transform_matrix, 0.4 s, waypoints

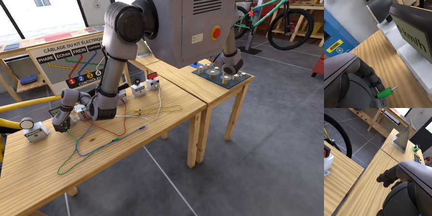R 400 -330 214, 0 2 -100, 100 0 0, 96, tips 15 -12 123, 26 106 124, 5 106 125, -16 106 122, -40 102 103. L 409 578 51, 0 -1 -100, 7 -100 1, 7, tips 15 -37 123, 22 -60 125, 5 -59 124, -12 -43 56, -28 -40 51. Base. Camera -454 427 672, 66 -41 -63, -58 -81 -7
right matrix: 0.003 1.000 -0.003 0.400 1.000 -0.003 0.022 -0.330 0.022 -0.003 -1.000 0.214; gripper: 0.096; thumb: 0.015 -0.012 0.123; index: 0.026 0.106 0.124; middle: 0.005 0.106 0.125; ring: -0.016 0.106 0.122; little: -0.040 0.102 0.103
left matrix: 0.998 0.068 0.004 0.409 0.068 -0.998 -0.010 0.578 0.003 0.011 -1.000 0.051; gripper: 0.007; thumb: 0.015 -0.037 0.123; index: 0.022 -0.060 0.125; middle: 0.005 -0.059 0.124; ring: -0.012 -0.043 0.056; little: -0.028 -0.040 0.051
base: 0.000 0.000 0.000

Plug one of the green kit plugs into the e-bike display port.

right matrix: 0.003 1.000 -0.003 0.400 1.000 -0.003 0.024 -0.330 0.024 -0.003 -1.000 0.214; index: 0.026 0.105 0.124
left matrix: 0.997 0.073 0.008 0.438 0.073 -0.997 -0.003 0.578 0.008 0.003 -1.000 0.048; gripper: 0.000; thumb: 0.016 -0.044 0.121; index: 0.021 -0.055 0.123; middle: 0.005 -0.055 0.123; little: -0.027 -0.040 0.051
